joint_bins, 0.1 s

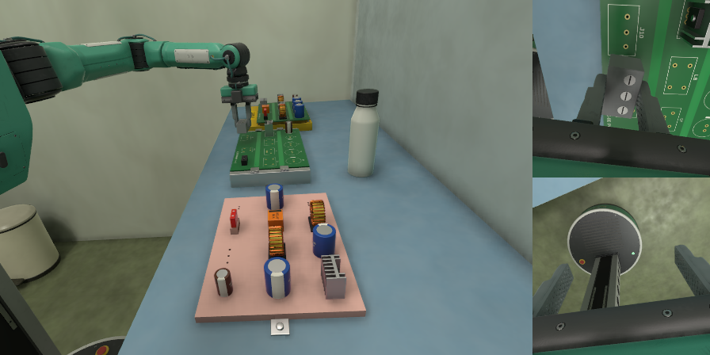R joints 110 52 -81 132 -64 100 -98, 381 -196 284, 0 0 -100, 0 -100 0, 110. L joints 98 89 -100 102 -90 87 105, 465 585 99, 1 -1 -100, 100 3 1, 31. Torso joints 722. Base. Camera 730 -316 380, -19 86 -47, 98 18 -7

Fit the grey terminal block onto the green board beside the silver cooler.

128 128 128 128 128 128 128 255 125 129 127 123 129 124 128 0 128 128 128 128
